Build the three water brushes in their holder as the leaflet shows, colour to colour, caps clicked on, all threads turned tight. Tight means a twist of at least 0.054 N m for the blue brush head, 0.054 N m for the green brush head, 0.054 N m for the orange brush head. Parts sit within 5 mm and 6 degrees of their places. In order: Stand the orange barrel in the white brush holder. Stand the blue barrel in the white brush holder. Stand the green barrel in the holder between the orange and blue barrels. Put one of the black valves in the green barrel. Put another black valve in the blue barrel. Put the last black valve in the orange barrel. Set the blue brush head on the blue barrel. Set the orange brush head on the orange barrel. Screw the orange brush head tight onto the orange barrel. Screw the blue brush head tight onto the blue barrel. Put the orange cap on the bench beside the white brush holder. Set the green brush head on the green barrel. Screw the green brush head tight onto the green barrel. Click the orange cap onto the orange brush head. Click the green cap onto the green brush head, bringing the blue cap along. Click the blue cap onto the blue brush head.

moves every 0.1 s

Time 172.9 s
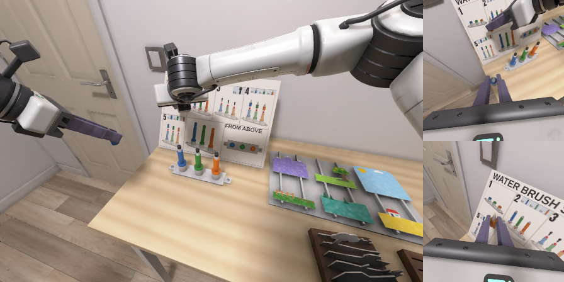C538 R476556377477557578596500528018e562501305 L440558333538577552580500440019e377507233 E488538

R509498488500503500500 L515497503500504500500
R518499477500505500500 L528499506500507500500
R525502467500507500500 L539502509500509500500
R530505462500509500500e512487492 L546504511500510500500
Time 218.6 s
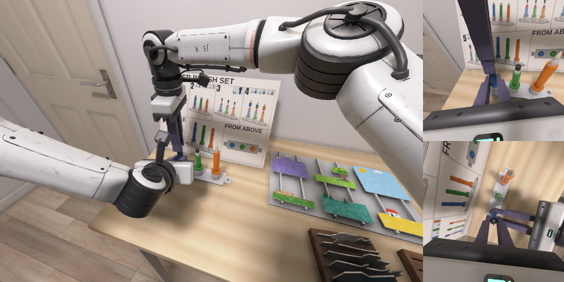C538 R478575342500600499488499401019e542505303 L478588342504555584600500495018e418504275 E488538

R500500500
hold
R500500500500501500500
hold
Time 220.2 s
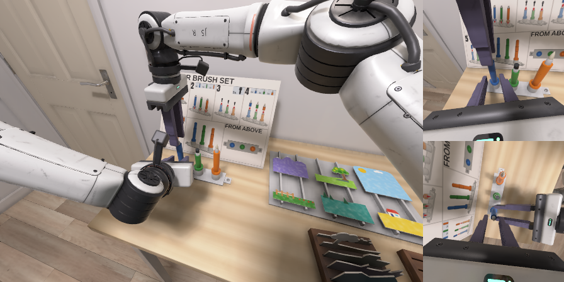C538 R478566342500600500476500403032e541502301 L478585339504555584600500496036e417502274 E488538

R502474503500485500500 L493483480e491483487
R503482507500471499500 L485477478499501500500
R505488511500465497500 L472474484497501501500
R506492514501464496500 L460474494497501500500e448495458
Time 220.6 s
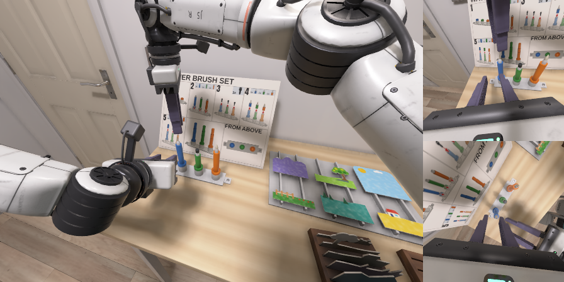C538 R480559346503600500518500402032e538502300 L469575331504556582600500495036e408494265 E488538

R507494516502465495500 L453477504497502500500e440513455
R507495517503466493500 L451481511497502500500e446521455
R507496517505466492500 L451484516497501500500e458522460
R508497517507467491500 L452486519498501501500e466523465
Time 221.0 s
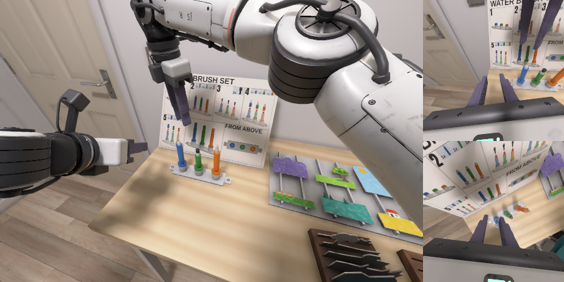C538 R483557353511599509564500423032e532504299 L448567336506560580600499492036e385502246 E488538

R509498517510468490500 L452488521498501501500e476519471
R508499518513469490500 L452490522498501501500e483518478
R508499518516470491500 L454491523498501501500e488513484
R508499518518472492500 L457494522497501501500
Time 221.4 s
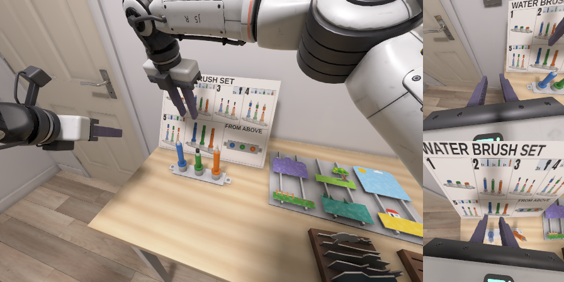C538 R487556361515592536592500460032e539498299 L427563346507563577600500491036e377509235 E488538

R509500517521475493500 L468497517498501501500
R508501517523476494500 L479500511
R508503516525479496500 L490501505
R507504514526482498500 L497500502500500500500
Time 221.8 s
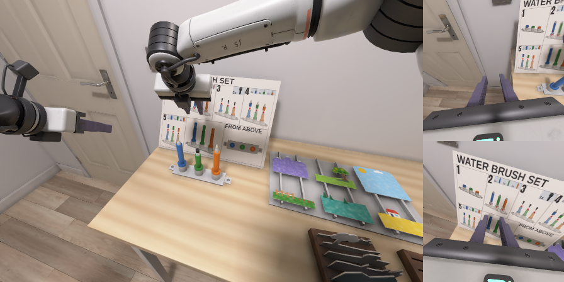C538 R490557368504571570600501493032e554490297 L420563350508564576599500490036e376510234 E488538

R504505509521487499500
R502505505514493499500
R501503502507497500500
hold
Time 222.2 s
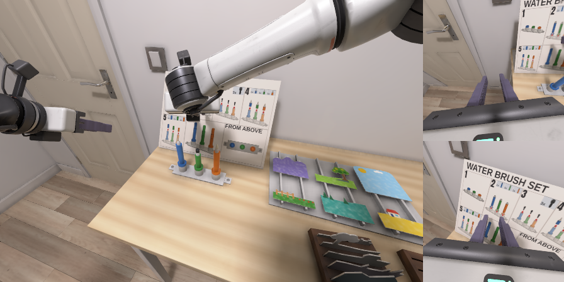C538 R491559370497558582600500504032e559488296 L420562350508564576599500490036e376510234 E488538

R500500500
hold
hold
hold
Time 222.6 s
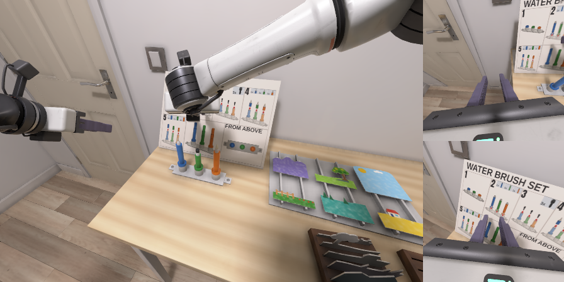C538 R491559370497558582600500504032e559488296 L420562350508564576599500490036e376510234 E488538

B500500502
B499500508
B497500516
B495500525
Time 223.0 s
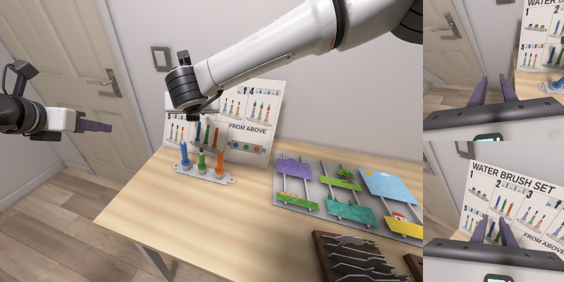C538 R491559370497558582600500504032e559488296 L420562350508564576599500490036e376510236 E488538

L499500499 B494500533
R499499500 B493500541
B491499549
R499500499 L499500499 B490499556
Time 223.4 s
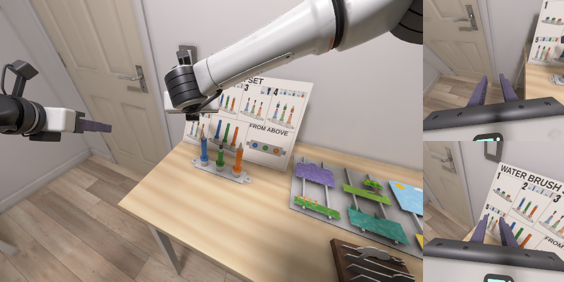C538 R491558370497558582600500503032e560488295 L419563350508564576599500490036e376510237 E488538

B489499561
R499500500 B488500566
B487500571
B487499576
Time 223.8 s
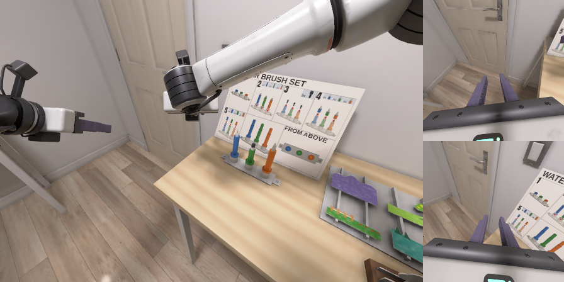C538 R491559370497558582600500503032e558488296 L419563350508564576599500490036e376511234 E488538

B486499579
R500500500 L500500500 B485499580
B485499581
B486498582
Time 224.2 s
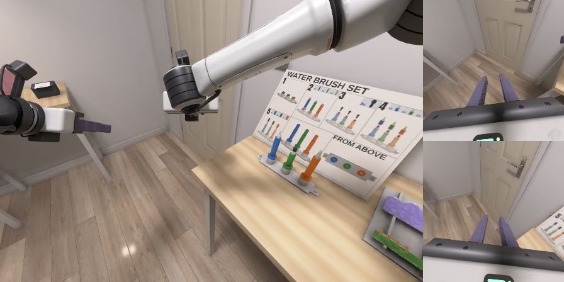C538 R490558370497558582600500503032e561488295 L419563350508564576599500490036e376511239 E488538

L500500500 B486499581
B486499579
B486499576
B487499573
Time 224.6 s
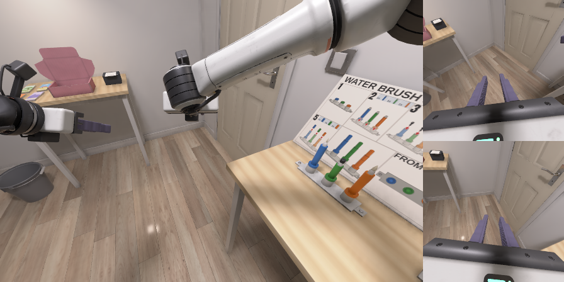C538 R490559370497558582600500503032e560488295 L419563350508564576599500490036e376511238 E488538

R501500500 B488499569
B489499564
B489500558
R501500500 L501500501 B491500552
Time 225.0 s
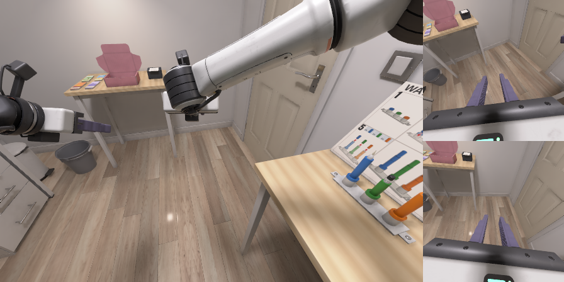C538 R491559370497558582600500503032e560488296 L419563350508564576599500490036e376511237 E488538

B492500545
L501500501 B493499537
B495500529
R501500500 B497500521
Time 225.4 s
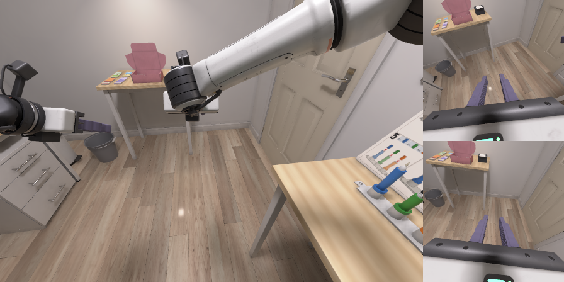C538 R491558370497558582600500503032e559488296 L419562350508564577599500490036e376511235 E488538

L501501501 B498500512
R502500501
hold
R500500500
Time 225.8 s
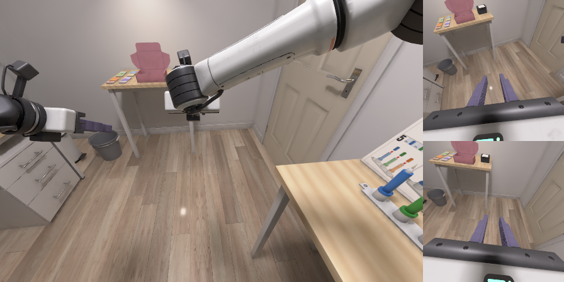C538 R491558370497558582600500503032e559488296 L420563350508564576599500490036e376511234 E488538

L500500501
hold
hold
hold
B498500500
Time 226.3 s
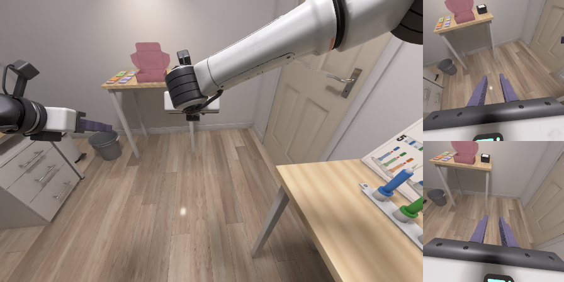C538 R491558370497558582600500504032e559488296 L420562350508564576599500490036e376510234 E488538

B492500500
B485500499
B478500499
B471500499
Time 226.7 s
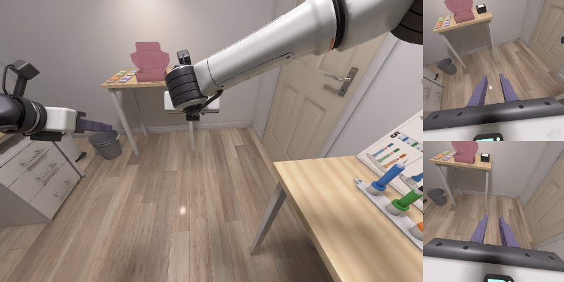C538 R491559370497558582600500503032e559488296 L420563350508564576599500490036e376510234 E488538

B464500499
B458500498
B452500498
B447500498
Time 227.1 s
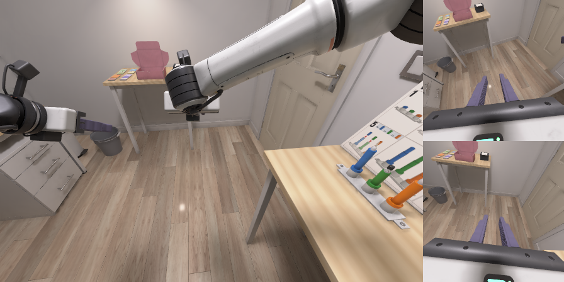C538 R491559370497558582600500504032e559488296 L420563350508564576599500490036e376510234 E488538

B443500498
B439500497
B436500497
B433500497
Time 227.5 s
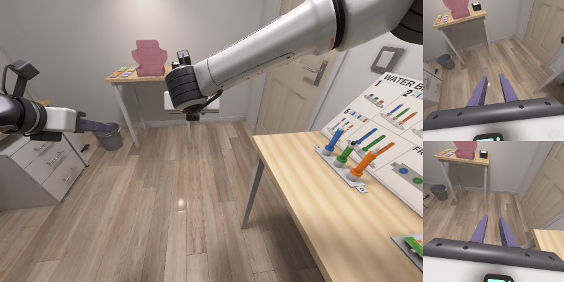C538 R491559370497558582600500504032e559488296 L420563350508564576599500490036e376511234 E488538

B430501498
B429501497
B429500497
B429500497
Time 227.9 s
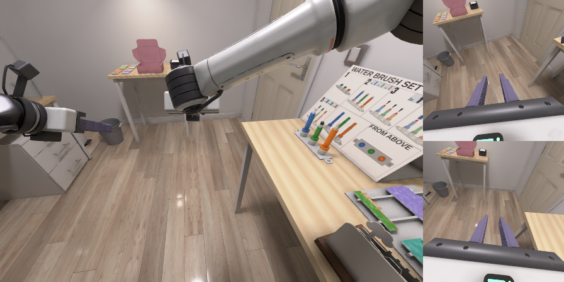C538 R491558370497558582600500504032e559488296 L420563350508564576599500490036e376511234 E488538

B429500497
B430500497
B433500498
B436500498
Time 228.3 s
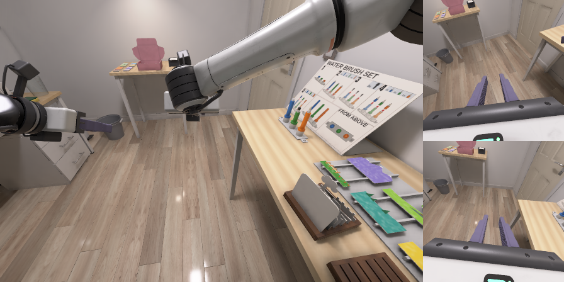C538 R491558370497558582600500504032e559488293 L420562350508564576599500490036e377511231 E488538

B440500497
B444500497
B448500498
B453500499
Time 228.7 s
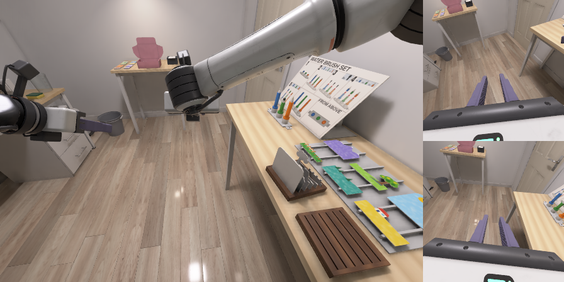C538 R491558370497558582600500504032e559488294 L420562350508564577599500490036e377511232 E488538

B459500499
B466500498
B472500498
B479500499
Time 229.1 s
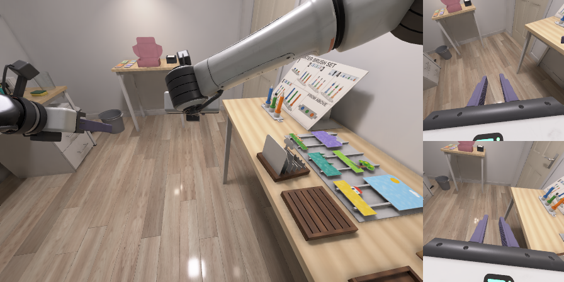C538 R491558370497557582600500504032e559488295 L420562350508564577599500490036e376511233 E488538

B486500500
B493500500
B498500498
B500500495
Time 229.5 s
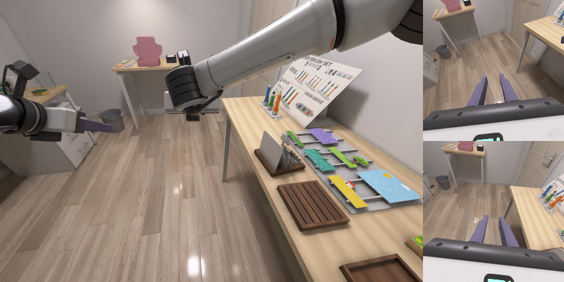C538 R491558370497558582600500504032e559488296 L420562350508564576599500490036e376511234 E488538

B500500490
B500500484
B500500478
R501500500 L501500501 B500500472
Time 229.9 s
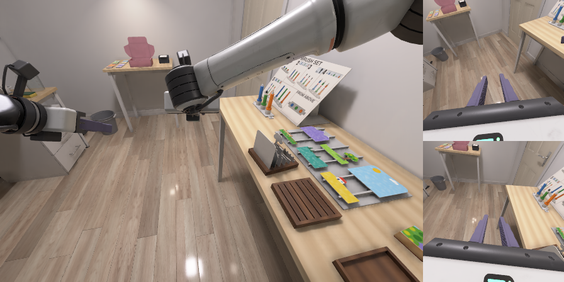C538 R491558370497558582600500503032e560488296 L420562350508564576599500490036e376511236 E488538

R501500500 B500500467
B500500463
B500500459
B500500454
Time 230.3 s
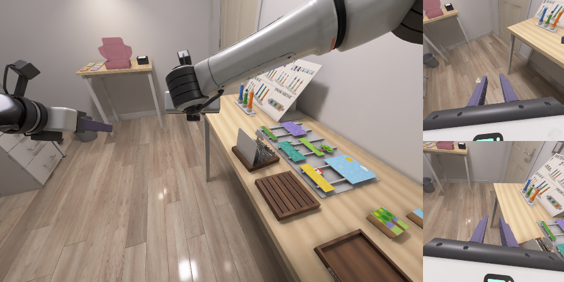C538 R491558370497558582600500504032e560488295 L420562350508564576599500490036e377510237 E488538

R501500500 L501500500 B500500449
B500500444
B500500440
B500500437
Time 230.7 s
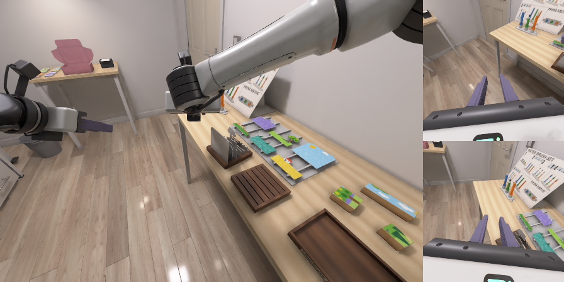C538 R492558370497558582600500504032e559488296 L420563350508564576599500490036e376510235 E488538

B500500433
B500500430
R501500500 B499500427
B499500424
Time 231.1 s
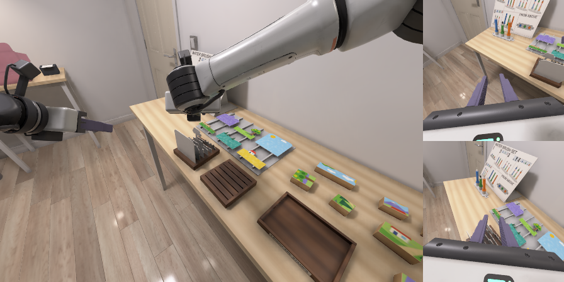C538 R492559370497558582600501504032e559488296 L420563350508564576599500490036e376510235 E488538

L501499500 B500500422
B501500420
B500500418
L500500500 B500500417
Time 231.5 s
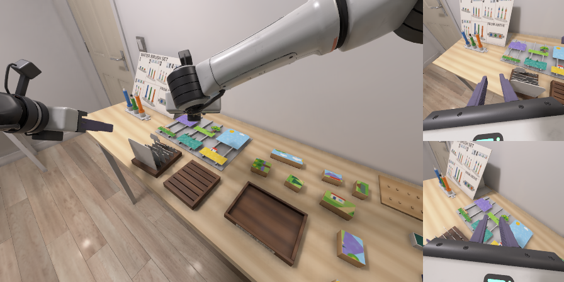C538 R492559370497558582600501504032e560488296 L420563351508564576599500490036e377510235 E488538

B500500416
B500500415
B500500414
B500500415
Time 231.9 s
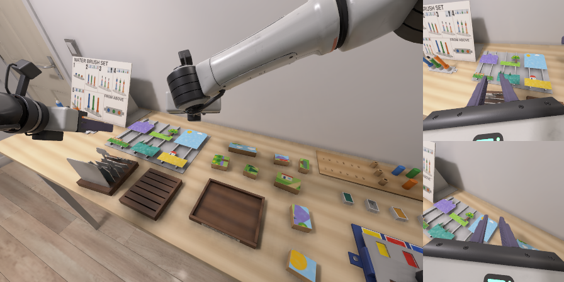C538 R492559370497558582600501504032e559488296 L420563351508564576599500490036e376510235 E488538

B500500415
B500500416
B500500417
B500500418
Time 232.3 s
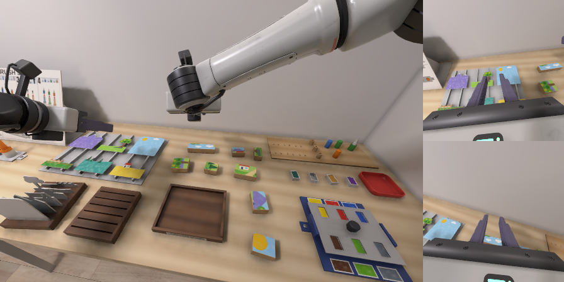C538 R492559370497558582600501504032e559488296 L420563351508564576599500490036e376510235 E488538

B500500420
B500500422
B500500424
B500500427
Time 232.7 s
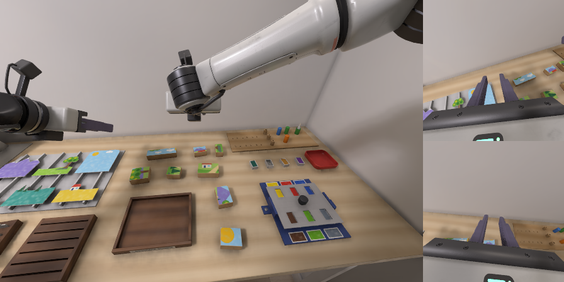C538 R492559370497558582600501504032e559488296 L420563351508564576599500490036e376510235 E488538

B500500430
B500500433
B500500437
B500500441
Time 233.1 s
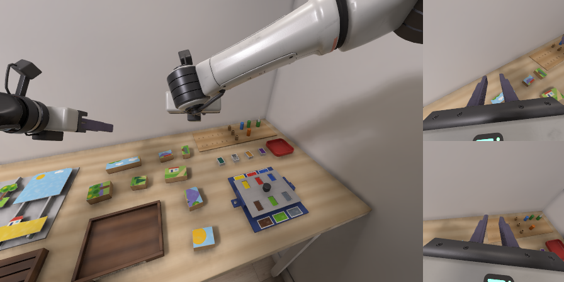C538 R492558370497558582600501504032e561488295 L420562351508564576599500490036e377510238 E488538

L499500499 B500500445
R499500500 B500500449
B500500453
B500500458
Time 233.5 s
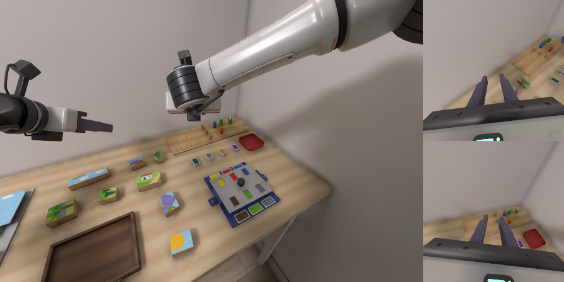C538 R491558370497558582600501504032e559488296 L420563350508564576599500490036e376510235 E488538

B500500463
B500500468
L499500500 B500500473
R499500500 B500500479
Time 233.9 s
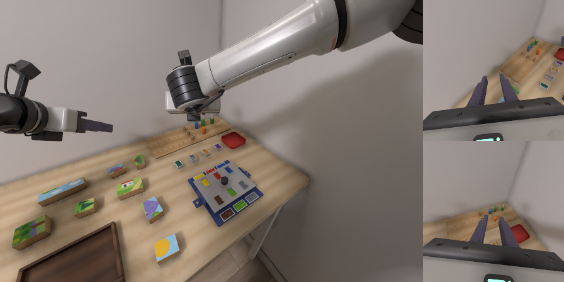C538 R491559370497558582600501504032e559488296 L420562350508564576599500490036e376510235 E488538

B500500484
R499500500 L499500499 B500500489
hold
hold
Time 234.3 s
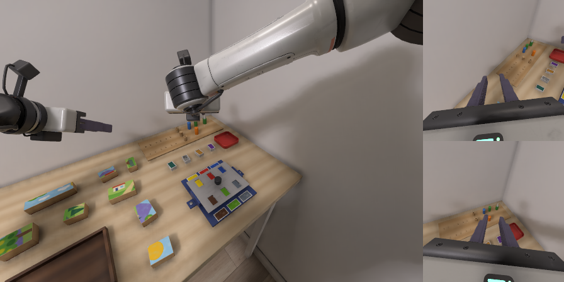C538 R491558370497558582600501504032e559488296 L420563350508564576599500490036e376511234 E488538

R500499500 L501500500500500500492
R502494500 L507500503
R505487500 L515502508
R510476499 L526506514500499500500
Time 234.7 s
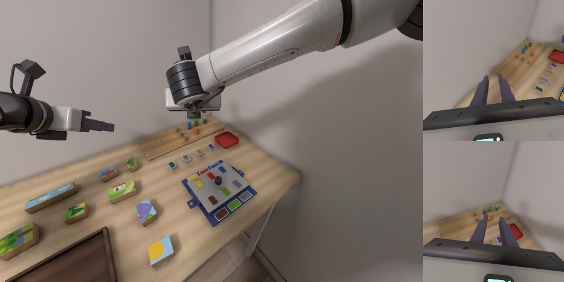C538 R492557370497558582600500504032e560487295 L422563351508564576599500490028e378510237 E488538

R515466498 L537511519
R519460497 L543513522500499500500e526493541
R521459497 L545514523500499500500e530495542
R521461497 L544515523500499500500e532500541
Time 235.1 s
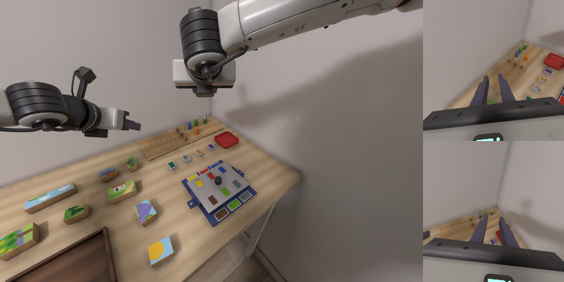C538 R500539369497558582600501504032e571481290 L440568361507565576600500492028e388507254 E488538

R519465497 L544516522500499500500e533504538
R515475498 L544515522501498500500e536505536
R510486499 L544516523
R505494500 L543516523500499500500
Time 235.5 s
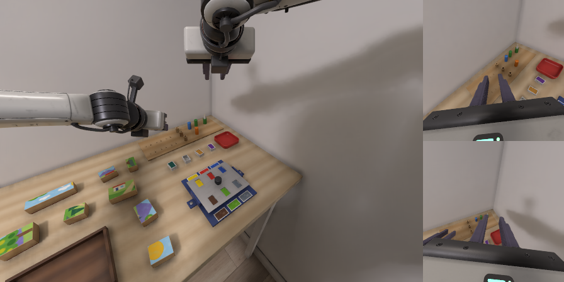C538 R506528368497558582600501504032e578478286 L460575371505564576600500494028e404510271 E488538

L543517523500499500500
L543517523e544514526
L542517523501499500500e545515522
L537516522e542517518
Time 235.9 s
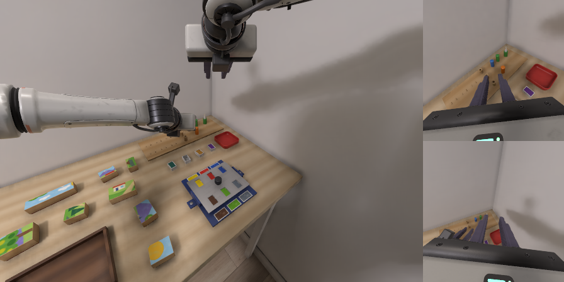C538 R507528368497558582600500503032e578478285 L479583381503565576600500496028e423516282 E488538

L529514520500499500500
L516512517
L504510513
L499505507
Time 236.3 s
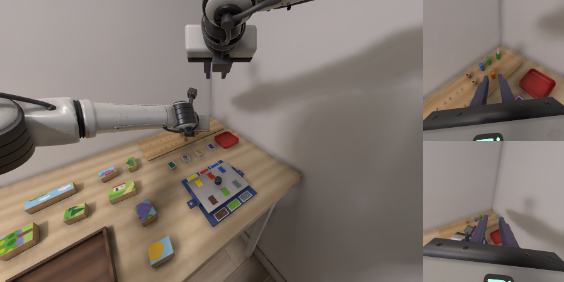C538 R507528368497558582600500503032e578478285 L487589388502565576600500497028e435523286 E488538

hold
hold
L499500501
L499500501
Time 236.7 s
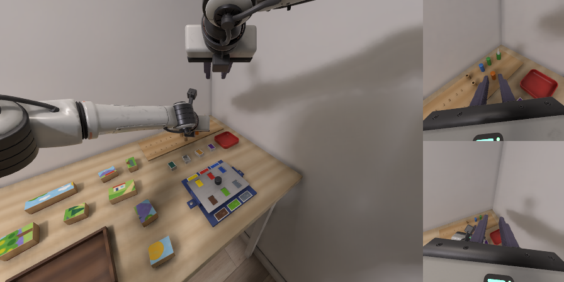C538 R507528368497558582600500504032e578478285 L487589389503565576600500497028e435523286 E488538

L500501501
L500504504501500500500
L499508509
L499511514
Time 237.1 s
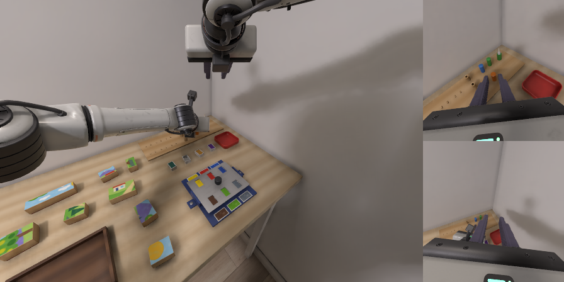C538 R507528368497558582600500504032e578478285 L487591392503564577600500497028e436525287 E488538

L500513516
L501511513
L501508510500500500472
L500505506
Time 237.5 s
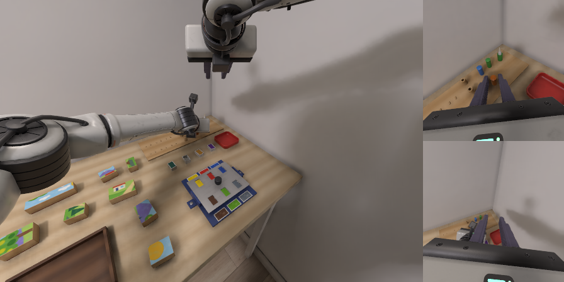C538 R507528368497558582600500503032e578478285 L487596397503564577600500497028e441532288 E488538

L500502503
L500501501
hold
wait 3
L500493500
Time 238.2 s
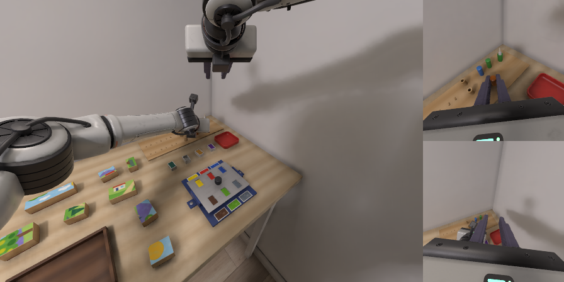C538 R507528368497558582600500504032e578478286 L487596398503564577600500497016e442532288 E488538

R500501501 L499485499
R499506505 L490479491500502500500
R497514511501500500500 L480478481500505500500
R494528519501499499500e490509512 L471478473500506500500
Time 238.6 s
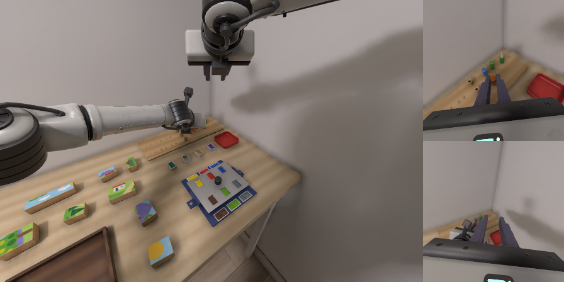C538 R506531370497557582600500503032e577480287 L483588394505564577600500493016e432525286 E488538

R492539525502499500500e486515517 L468477468500507500500e447470480
R493545528502499500500e487522522 L466477466499507500500
R492546528502498500500e491532528 L466477466499507500500
R492546529502498500500 L466478466499507500500
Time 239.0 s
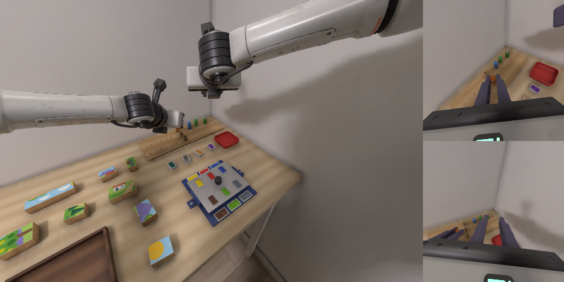C538 R503549382496555583600500505032e571489297 L468578379513563576599500483016e410514276 E488538

R493547529503498501500e491538525 L466479466499507500500
R493547528e491542524 L465478466499507500500
R493547528502499500500 L465478465499507500500
R492546529503498500500 L465479465500507500500
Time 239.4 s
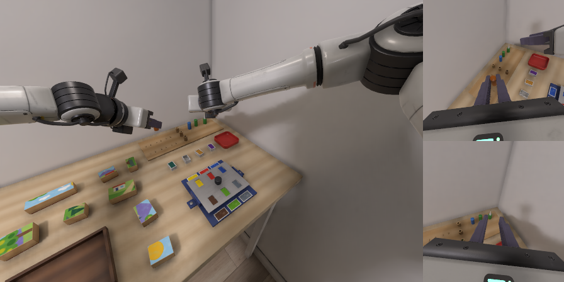C538 R500570395494553585600500507032e566506307 L453568364521564574596500473016e391508259 E488538

R492545528 L465480465500507500500
R494541527502499501500 L466481466499507500500e471501454
R494534524502499501500 L469483469499507500500e476505457
R496522519 L476489476500505500500e483508468
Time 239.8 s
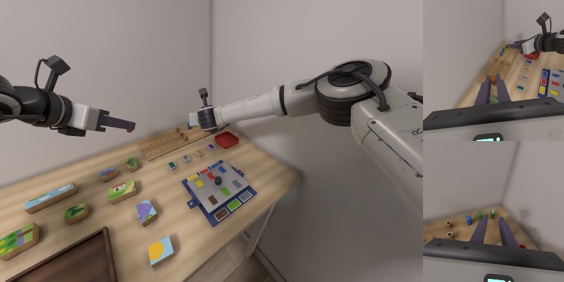C538 R497586405493551586600500509032e559522311 L441561352527564572594500465016e378510239 E488538

R498511515501499500500 L484495484500503500500
R499503509 L492498492
hold
hold
